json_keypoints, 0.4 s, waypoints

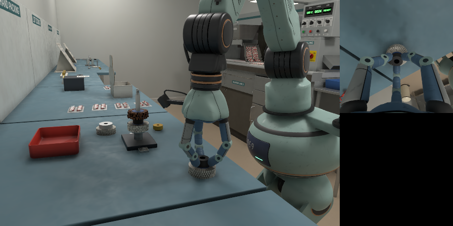R 360 306 34, -1 0 -100, -90 -43 1, 22, tips 0 -18 146, 17 11 145, -16 10 146. Base. Camera 533 784 264, -20 -95 -26, -98 20 2
{"arm": {"points": [360.9, 306.6, 154.4, 379.1, 315.0, 34.2, 341.5, 297.0, 34.5], "thumb": [0.0, -17.8, 146.2], "index": [17.1, 10.7, 145.4], "middle": [-15.7, 9.8, 145.9]}, "base": [0.0, 0.0, 0.000]}

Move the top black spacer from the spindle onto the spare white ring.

{"arm": {"points": [360.9, 306.5, 156.6, 382.4, 316.1, 36.5, 338.2, 295.8, 36.8], "thumb": [0.0, -22.4, 146.6], "index": [21.5, 13.1, 146.0], "middle": [-19.2, 12.3, 146.5]}}
